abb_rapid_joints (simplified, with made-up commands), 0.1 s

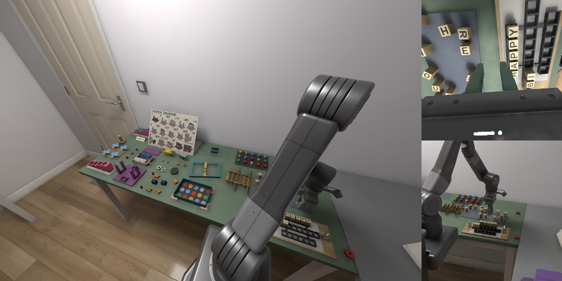R joints 29 41 102 0 37 -117, 400 -259 93, 0 0 -100, -100 3 0, 27. Torso joints 475. Base. Camera -87 28 751, 75 27 -60, 34 -94 0
MoveAbsJ [28.6,40.8,101.9,0.1,37.4,-117.1], v10, fine, tool0;
g_MoveTo 26.9;
Set_torso [475.0];
Set_base [0.0,0.0,0.0];

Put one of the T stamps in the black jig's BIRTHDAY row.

MoveAbsJ [29.2,45.0,92.3,0.1,42.8,-117.2], v400, fine, tool0;
Set_base [-0.1,0.0,0.0];
